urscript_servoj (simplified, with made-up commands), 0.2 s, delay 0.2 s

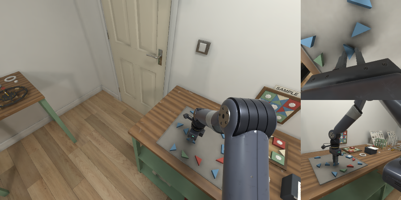R joints -33 59 75 0 46 -61, 493 285 31, 0 0 -100, 100 8 0, 27. Torso joints 541. Base. Camera 4 208 771, 55 46 -70, 65 -76 0
servoj([-0.5820, 1.0267, 1.3147, -0.0031, 0.7955, -1.0709])
rq_move(192)
set_torso([0.541])
set_base([0.000, 0.000, 0.0000])

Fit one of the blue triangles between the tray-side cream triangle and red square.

servoj([-0.5222, 0.9723, 1.3033, -0.0027, 0.8618, -1.1313])
rq_move(203)
set_base([0.000, 0.000, -0.0003])
